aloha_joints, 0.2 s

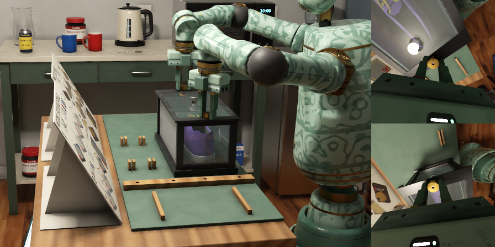R joints 117 18 -101 83 -107 105 105, 535 -68 195, 0 0 -100, -97 -25 0, 27. L joints 121 59 -99 122 -113 111 -95, 418 251 194, 0 -1 -100, -85 53 -1, 26. Torso joints 269. Base. Camera 259 1852 647, 13 -95 -29, -99 -15 3
[2.109, 1.035, -1.728, 2.136, -1.965, 1.941, -1.665, 0.24, 2.050, 0.317, -1.758, 1.454, -1.865, 1.837, 1.836, 0.24, 0.269, 0.000, 0.000, 0.000]

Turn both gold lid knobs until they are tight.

[2.119, 1.035, -1.742, 2.136, -1.957, 1.933, -1.839, 0.13, 2.041, 0.317, -1.746, 1.453, -1.878, 1.848, 2.009, 0.14, 0.269, 0.000, 0.000, 0.000]
